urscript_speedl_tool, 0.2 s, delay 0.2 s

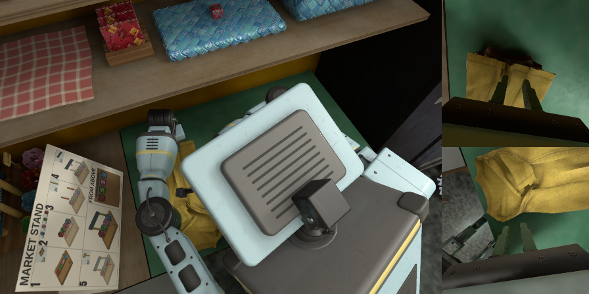R -64 842 290, -7 100 -2, -35 -1 93, 22. L -216 882 524, -2 100 6, 94 -1 35, 30. Base. Camera 980, -3 86 52, 100 4 0

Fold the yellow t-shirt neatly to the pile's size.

speedl(in_tool([0.000, 0.000, 0.000, 0.00, 0.00, 0.00]), a=5) # right
rq_move(204) # right
speedl(in_tool([-0.011, 0.041, 0.006, -0.02, 0.00, 0.00]), a=5) # left
rq_move(186) # left
set_base([0.000, 0.000, 0.00])
